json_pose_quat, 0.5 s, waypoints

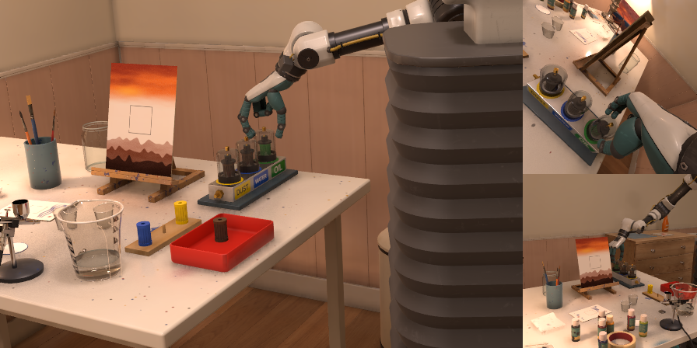R 389 -523 839, -1 0 -100, 97 -24 0, 48, tips 15 15 125, 24 78 126, 7 78 125, -10 41 65, -22 40 58. Base. Camera 205 1306 1338, 10 -95 -31, -99 -9 -6
{"arm": {"position": [0.389, -0.523, 0.839], "rotation": [0.000, -0.786, -0.618, 0.004], "gripper": 0.048, "thumb": [0.015, 0.015, 0.125], "index": [0.024, 0.078, 0.126], "middle": [0.007, 0.078, 0.125], "ring": [-0.010, 0.041, 0.065], "little": [-0.022, 0.040, 0.058]}, "base": [0.000, 0.000, 0.000]}

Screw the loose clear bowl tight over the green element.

{"arm": {"position": [0.389, -0.525, 0.839], "rotation": [-0.001, -0.551, -0.834, 0.003], "thumb": [0.015, 0.015, 0.124], "ring": [-0.010, 0.040, 0.066], "little": [-0.021, 0.039, 0.060]}}
